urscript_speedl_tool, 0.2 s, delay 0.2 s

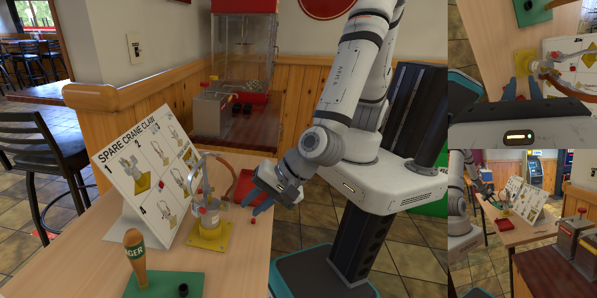R 72 393 447, -55 82 14, -80 -57 19, 26. Base. Camera 1423, 1 46 89, 100 -1 0

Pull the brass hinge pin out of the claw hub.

speedl(in_tool([0.024, 0.064, 0.034, -0.56, 0.00, 0.00]), a=5)
rq_move(195)
set_base([0.000, 0.000, 0.00])
